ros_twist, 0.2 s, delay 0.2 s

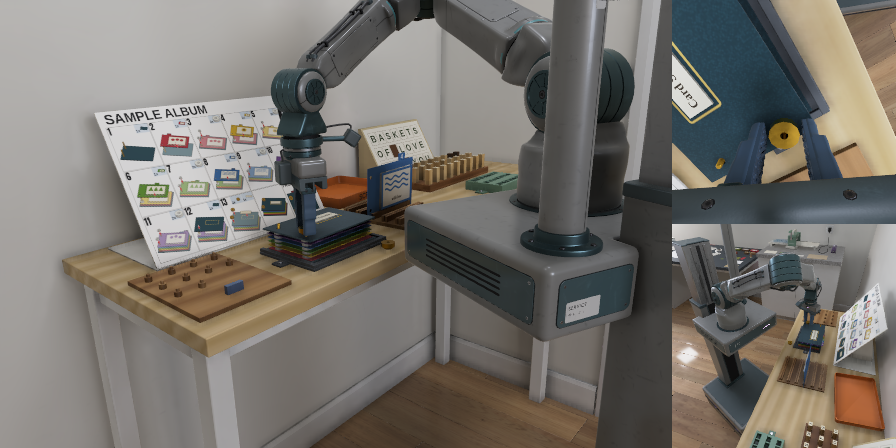R 315 326 69, 1 0 -100, -100 5 -1, 30. Base. Camera -526 623 338, 88 -37 -29, -40 -92 -4

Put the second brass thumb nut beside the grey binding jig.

twist: {linear: {x: 0.002, y: 0.000, z: -0.001}, angular: {x: 0.05, y: 0.00, z: -2.22}}
gripper: {position: 0.040}
cmd_vel: {linear: {x: 0.000, y: 0.000}, angular: {z: 0.00}}
